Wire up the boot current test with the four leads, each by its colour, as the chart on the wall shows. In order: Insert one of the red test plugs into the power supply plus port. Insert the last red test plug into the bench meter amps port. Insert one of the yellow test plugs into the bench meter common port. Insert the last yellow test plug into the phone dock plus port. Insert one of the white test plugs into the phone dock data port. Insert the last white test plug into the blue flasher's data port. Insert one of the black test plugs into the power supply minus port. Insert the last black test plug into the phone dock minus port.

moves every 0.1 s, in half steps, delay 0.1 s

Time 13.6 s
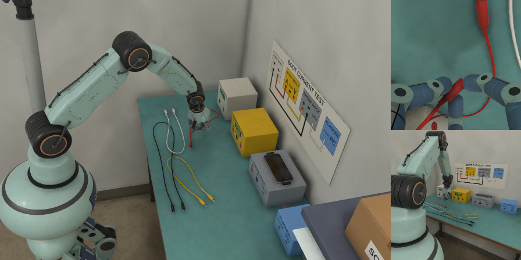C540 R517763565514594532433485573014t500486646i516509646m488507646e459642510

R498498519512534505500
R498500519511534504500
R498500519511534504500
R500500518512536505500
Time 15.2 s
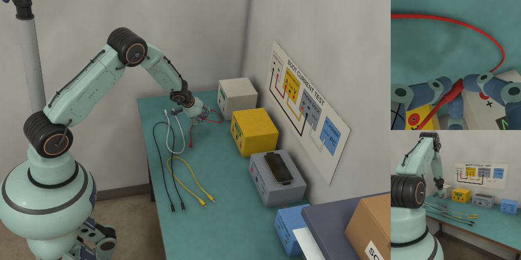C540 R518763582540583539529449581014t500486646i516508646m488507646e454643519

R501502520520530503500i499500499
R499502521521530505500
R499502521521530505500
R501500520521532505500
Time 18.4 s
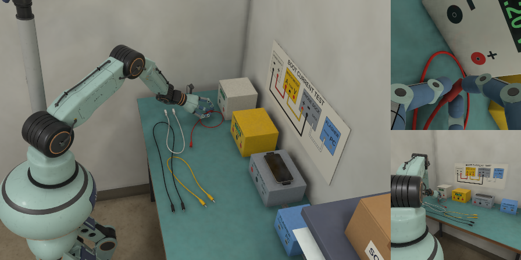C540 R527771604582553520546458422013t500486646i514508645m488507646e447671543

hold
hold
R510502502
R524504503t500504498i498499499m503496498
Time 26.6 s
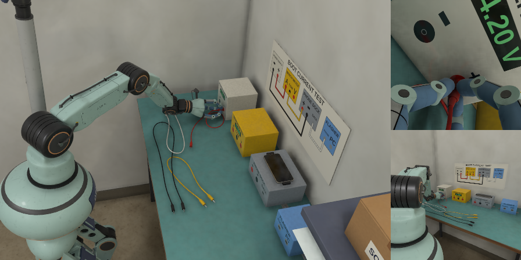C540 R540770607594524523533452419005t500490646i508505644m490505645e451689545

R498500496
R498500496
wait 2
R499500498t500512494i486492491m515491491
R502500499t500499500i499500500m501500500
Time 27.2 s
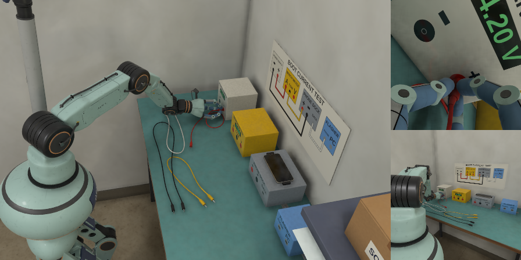C540 R540770607594524523532452419005t500489646i508505645m490505645e450689545

Rt500498500i502501500m498501500
Rt500496500i503502500m497502500
Rt500494500i506504500m494504500
Rt500493500i507505501m494504500
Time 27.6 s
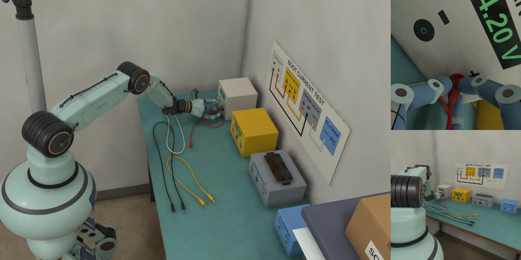C540 R540770607594524523532452419011t500486646i511506645m488507646e450689545

Ri505503501
Rt500498500
R497500499
R487498497
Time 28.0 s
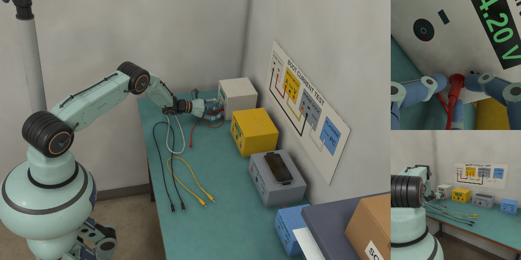C540 R540770607594524523532452419024t500479646i517510646m482510646e450689545

R475494495498500501500
R464480491492494502500
R461470489481488503500
R470466489469478505500
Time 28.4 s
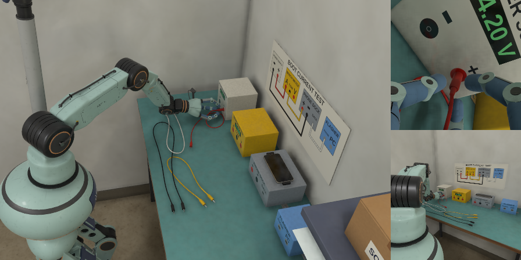C540 R535768606594525524534450421025t500479646i517510646m482510646e449683545

R480470492458468506500
R486474489454462506500
R486476485453462504500
R485478483453462504500
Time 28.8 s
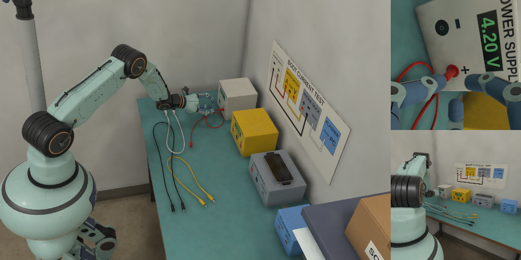C540 R529762604586537535551432448025t500479646i517510646m482510646e449667540

R484480481453460501500
R484482481455458500500
R485484479457458499500
R484484477458458497500
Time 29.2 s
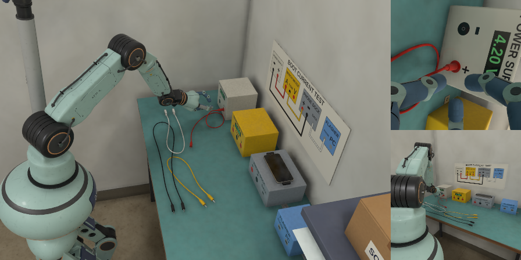C540 R525758600574552544560421492025t500479646i517510646m482510646e450654532

R486484476460458496500
R485486479460456496500
R485488479459454494500
R486488478460454491500
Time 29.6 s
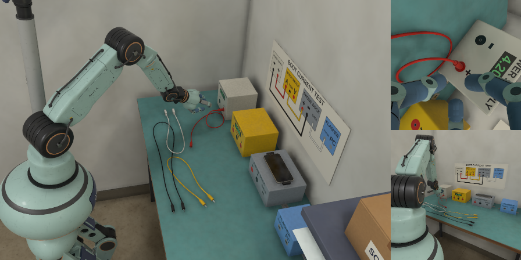C540 R521755595560564548553423536025t500479646i517510646m482510646e450645525

R484488477462454492500
R484490477462454492500
R486490478465456493500
R491492482474464493500
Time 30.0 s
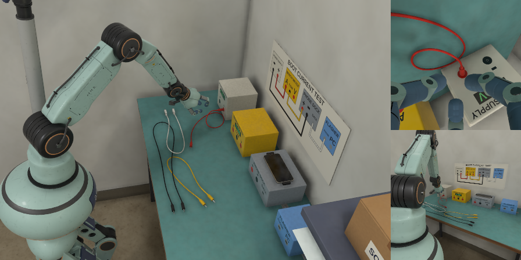C540 R517753590548574546528437572025t500479646i517510646m482510646e450639520

R493496486482474496500
R495498489485478497500
R495498489485478497500
R493498486483474497500
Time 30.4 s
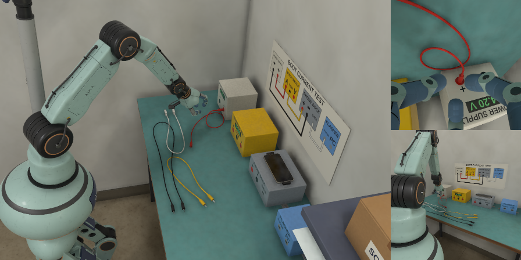C540 R515752586541580544508449586025t500479646i517510646m482510646e449637517

R491498482479464497500
R489500479476454497500
R489502474475446495500
R491502473473446496500
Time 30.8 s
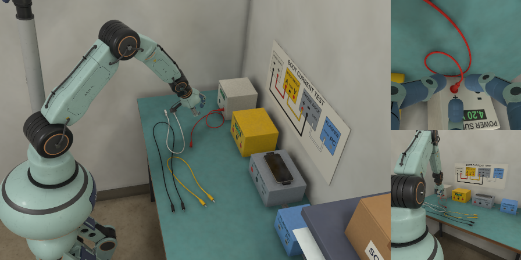C540 R512752582532586540483464592025t500479646i517510646m482510646e449635515

R491504473473446496500
R492508475474446497500
R492512475474444497500
R494512476474444497500
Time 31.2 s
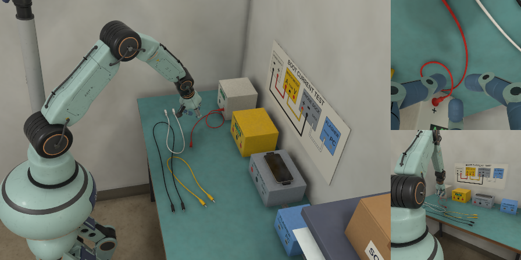C540 R510753576520592533445482582025t500479646i517510646m482510646e451636513

R495514478475446499500
R495516478475446499500
R498518479475446499500
R499518480474446502500
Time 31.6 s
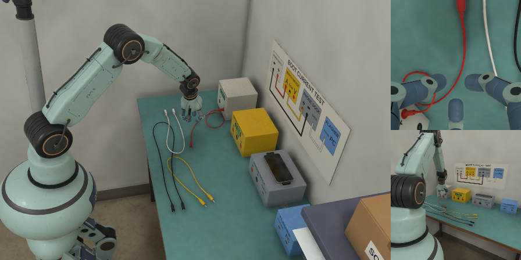C540 R508756570509597521415497553025t500479646i517510646m482510646e453639515

R497520481475446504500
R497518481475446504500
R497520481473444505500
R496522484474446506500
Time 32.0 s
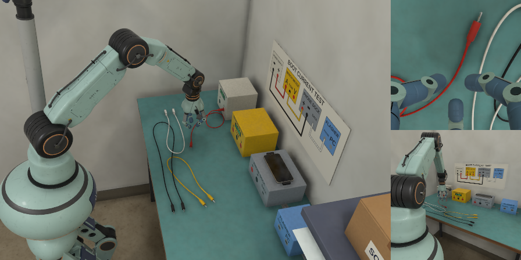C540 R508761566502600504401501514025t500479646i517510646m482510646e456644518

R497524486474448506500
R498524487473448509500
R498526492473450509500
R498528496478458509500
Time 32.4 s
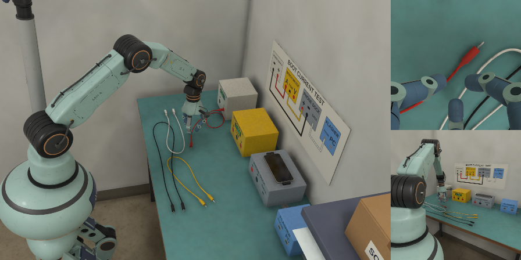C540 R507765562498599484404494474025t500479646i517510646m482510646e457652524

R498526501487474505500
R500522500494488501500
hold
R500504500
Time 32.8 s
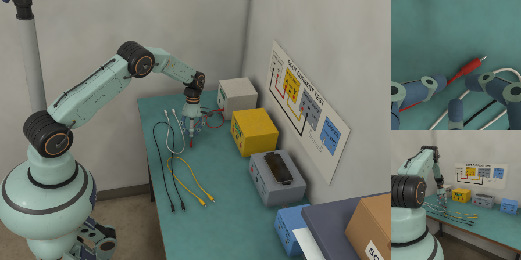C540 R507771561499596472412486454025t500479646i517510646m482510646e458660528

hold
hold
R500500491504500500500
R500500478511500499500
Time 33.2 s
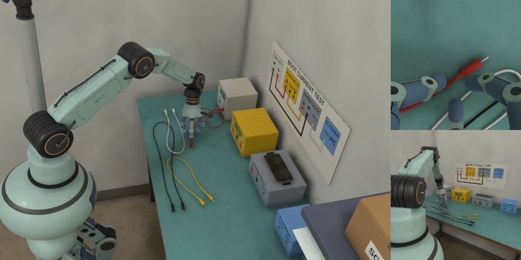C540 R507771561499596472412486454025t500479646i517510646m482510646e458660528

R501502462518500500500
R501504453521500501500
R502510463516500501500
R499518480509500500500
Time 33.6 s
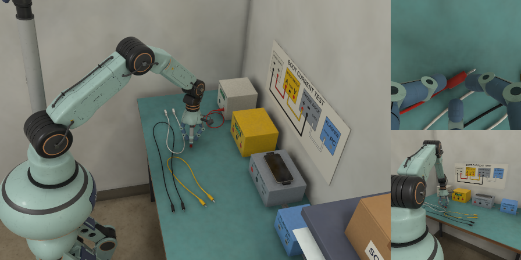C540 R507772553499599484412492453025t500479646i517510646m482510646e459652521

R499520494
R501514502502500499500
R499512503
R499510503
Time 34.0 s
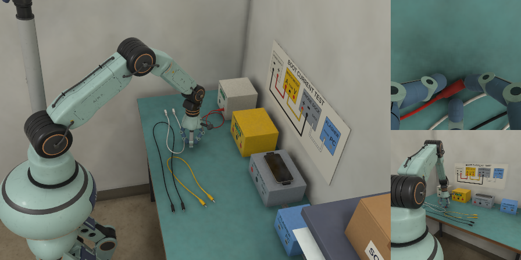C540 R507776552500599488412494453025t500479646i517510646m482510646e460652520

hold
hold
Rt500501500i501501500
R501506502t500505500m508496500
R501508502
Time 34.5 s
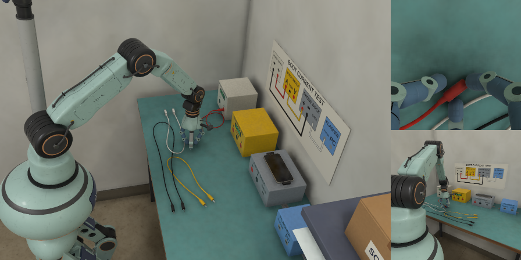C540 R507777552500599487412494453025t500480646i519511646m482510646e461653520

R500508500t500505500i501500500m504498500
Rt500505500m501499500
Rt500501500i499499500m501499500
R497508499m502499499
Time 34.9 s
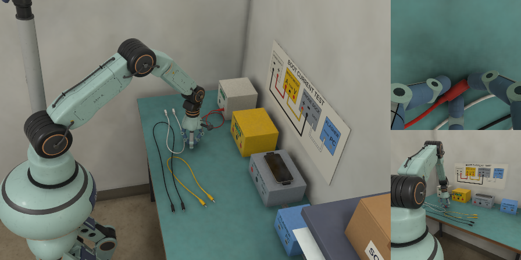C540 R508777552500599488412494453019t500485647i520512646m487508647e461653520

Rt500501499i498498500m502498499
hold
R497506499t500503499i496498499m504498499
R500494500t500505498i492496498m507496497
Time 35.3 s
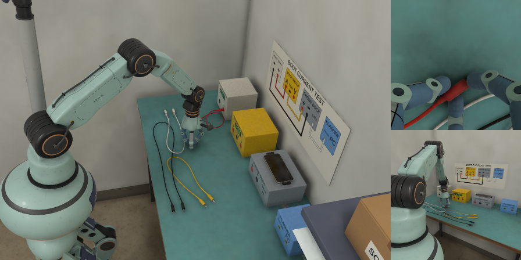C540 R507777552500599488412494453019t500485646i520511646m488507646e461653520

R500482500500502500500i492497497m508496496
R500474500504514498500t500505498
R499476498508526498500
R499482498512532496500
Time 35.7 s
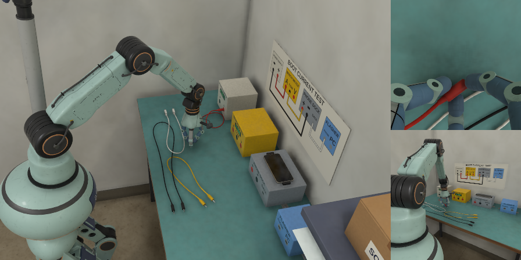C540 R507773552500599489409495459015t500486646i518510646m489506646e460651519

R502486499512534496500t500504498i498499500m504495497
R500488500512536496500t500503498i501501501m502495498
R500488500512534496500t500503499
R501488497513534498500
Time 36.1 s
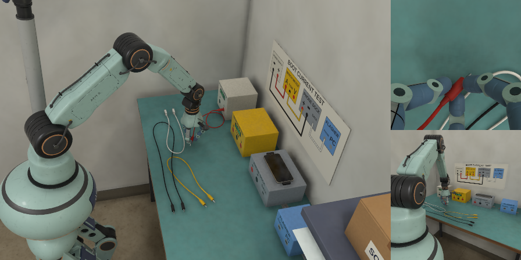C540 R507770552501600498401501484013t500486646i515509645m490507646e459646516

R502488499511536499500m502495498
R503488501510536497500
R504490503510534497500
R506490504513534498500
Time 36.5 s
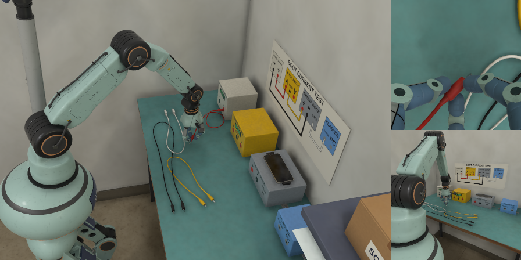C540 R508767552504600506401503511013t500485646i516509645m490506646e458642513

R507492501513536498500t500504498i501500501m502495498
R507492501513536498500
R506492504511534499500
R509492504511534499500
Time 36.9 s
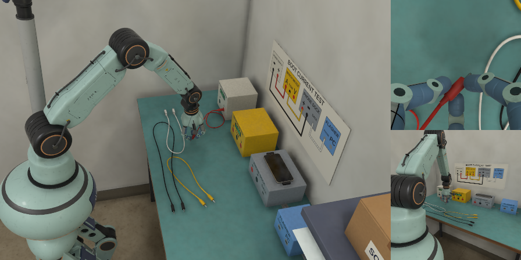C540 R509766553508599514407502538014t500485646i516509646m490506646e457640510

R509494504511536499500
R509496504512536501500
R509496504513534500500
R509496504513534498500
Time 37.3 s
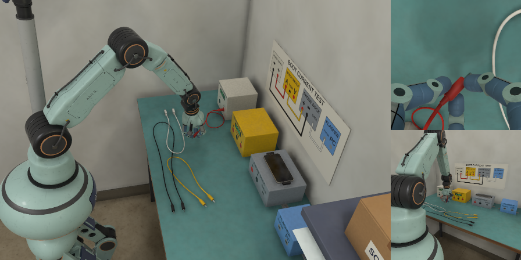C540 R511764554513597519421498561014t500486646i516509646m490506646e457638509

R509496504511536499500
R510498506512536501500
R510498506512534501500t500505498i501499500
R512498505512534501500
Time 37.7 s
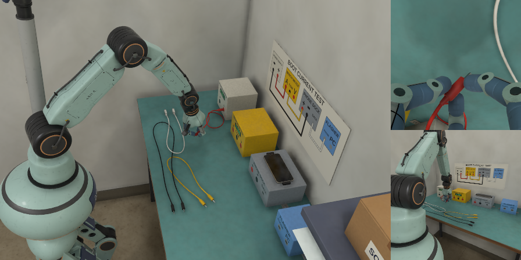C540 R514764556519595524440492580014t500486646i516509646m490506646e456638508

R510498506513536500500
R509500504513534500500
R509500504512534501500
R512500505512534501500
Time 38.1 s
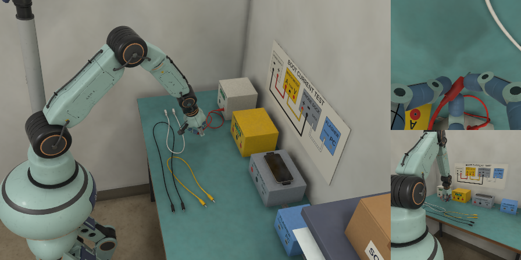C540 R516763557525593527463483592014t500486646i517509646m490506646e456637508

R510500506514534502500
R510500506514534502500
R510500506514534502500
R510500506514534502500
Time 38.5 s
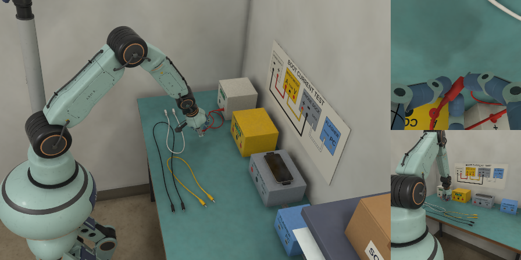C540 R519763558532590529489473596014t500486646i517509646m490506646e456638509

R510500506514534502500
R512500505516534501500
R512500505516532501500
R510502506517532503500
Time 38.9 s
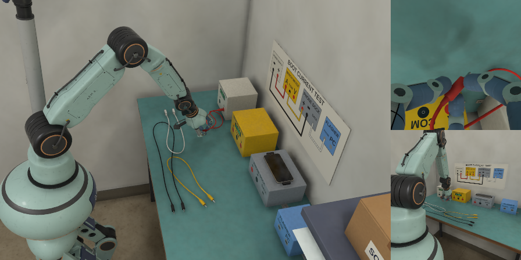C540 R521763560538587530514462591014t500486646i517509646m490506646e456638510

R510502506517532503500
R510500506519530502500
R509500504520530503500
R511502504520530503500
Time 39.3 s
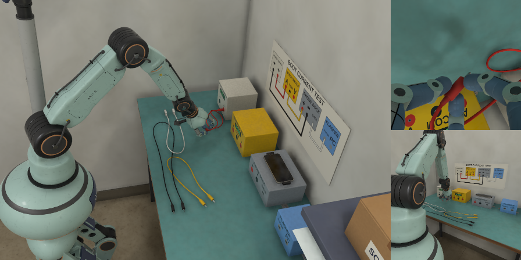C540 R524763561544584532535451580014t500486646i517509646m490506646e456639511

R512502505521532503500
R510502506521532503500
R510502506520530503500
R512502505520530503500
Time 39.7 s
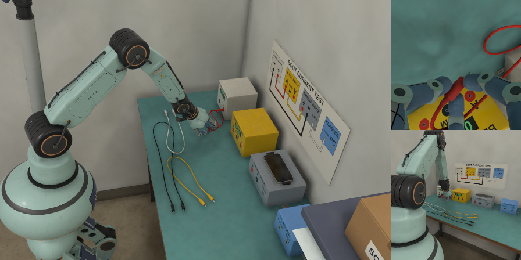C540 R526764562550580533554441560014t500486646i517509646m490506646e457641512

R512504505521530503500
R509504504521530503500
R509504504521530503500
R512502505523530502500
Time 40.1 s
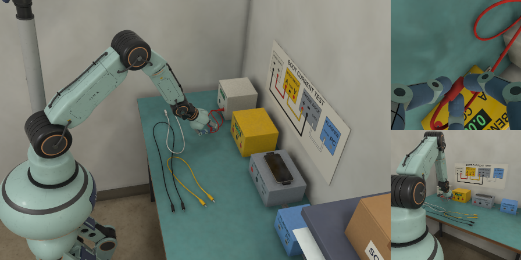C540 R529764563556576534567435536014t500486646i517509646m490506646e458643513

R512504505523530502500t500503499i497499499m504497499
R510504506521530503500
R510504506521528503500
R512504505523528502500
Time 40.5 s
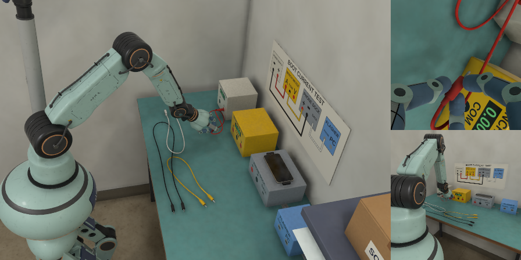C540 R531765565562571533573433509013t500486646i516508645m491507646e459645515

R511506504523530502500
R511506504523530502500
R511506504523528502500
R511506504522528500500
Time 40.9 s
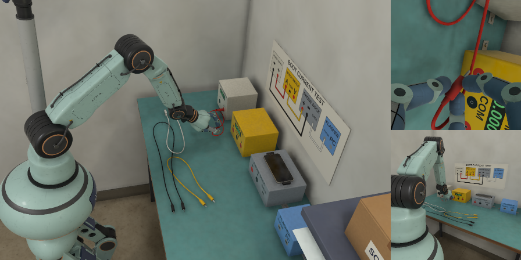C540 R534766566568567531573435480013t500485646i515508645m491507646e459648517

R509508504524528499500
R509508504524528499500
R510508502522526500500
R505506502515516499500
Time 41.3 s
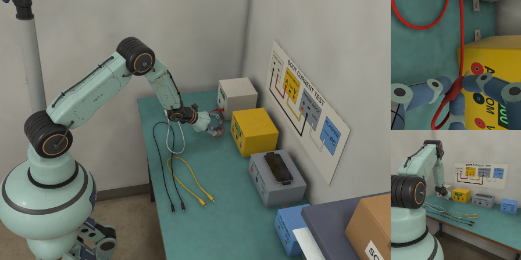C540 R536767566574561527566441453013t500485646i515508645m491507646e460652520

R501502502506506499500
hold
hold
R504504500509512500500
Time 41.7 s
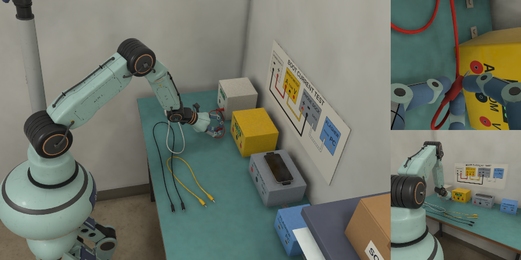C540 R537768566576560526563443447013t500485646i515508645m491507646e460654521

R508508503520522499500
R511510504526526498500
R511508504526526498500
R511510504519520497500
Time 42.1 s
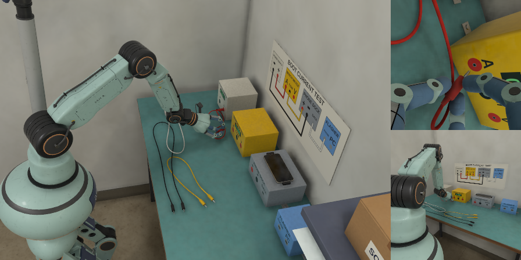C540 R539769567580556523553452430013t500485646i515508645m491507646e460657524

R511508504513512498500
R505506502506506499500
hold
R500500500
